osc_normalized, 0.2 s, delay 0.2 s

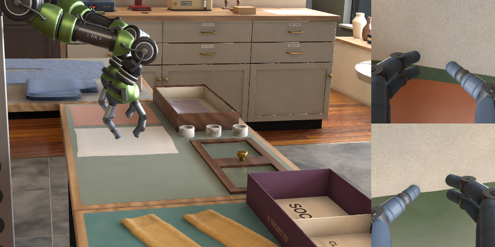R 249 -274 58, 10 -1 -99, 99 -12 10, 35, tips 0 -27 146, 12 25 146, -12 25 147. L 276 -60 57, 11 -1 -99, -99 12 -11, 34, tips 0 26 145, 12 -26 146, -12 -25 146. Base. Camera -121 -1893 545, 31 91 -27, 95 -31 2

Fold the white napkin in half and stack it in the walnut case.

[0.005, -0.002, -0.076, 0.007, 0.034, 0.000, 0.45, 0.000, 0.000, 0.000, 0.000, 0.000, 0.000, 0.000, 0.000, 0.000, 0.000, -0.001, -0.078, 0.003, 0.033, -0.001, 0.46, 0.000, 0.000, 0.000, 0.000, 0.000, 0.000, 0.000, 0.000, 0.000, 0.000, 0.000, 0.000]
